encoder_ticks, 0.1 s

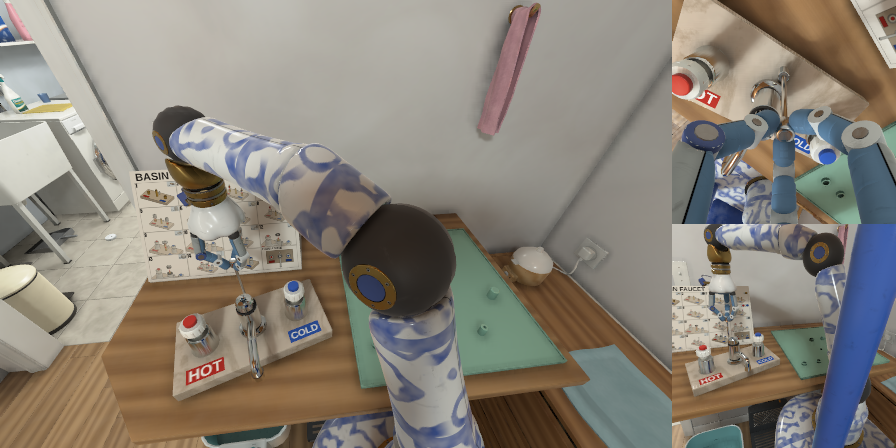R joints -24 17 24 74 -7 91 119, 401 295 196, 0 0 -100, 30 -95 0, 10, tips 0 -12 146, 12 6 146, -12 7 146. Torso joints 374. Base. Camera 25 139 570, 77 -11 -62, -14 -99 0
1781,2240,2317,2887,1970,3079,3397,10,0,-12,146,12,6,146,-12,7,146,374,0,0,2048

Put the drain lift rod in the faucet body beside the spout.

1783,2236,2317,2903,1972,3066,3397,0,0,-5,142,1,1,141,-2,-1,140,374,0,0,2048
